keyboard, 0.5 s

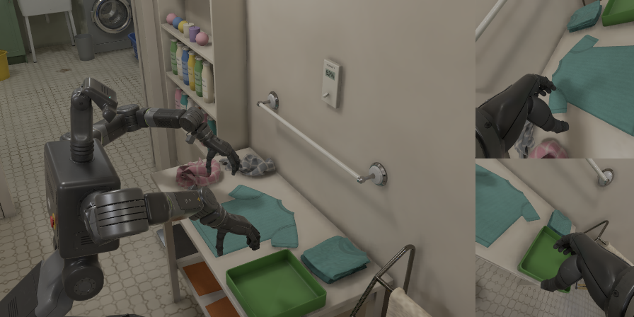R -29 928 1091, 0 100 0, 90 0 44, 78, tips 15 -1 124, 21 92 125, 4 92 125, -12 92 122, -28 93 107. L -83 962 1561, -1 100 0, -98 -1 17, 78, tips 15 1 124, 21 -92 125, 4 -92 125, -12 -92 122, -28 -93 107. Base. Camera 1841, -1 50 86, 100 2 0

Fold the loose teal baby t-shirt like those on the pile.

R> x17 thumb 0 8 0 index 0 -10 0 middle 0 -7 0 ring 0 -8 0 little 0 -8 1 L> d19 f25 w19 e18 x17 thumb 0 -8 0 index 0 10 0 middle 0 9 0 ring 0 8 0 little 0 8 1
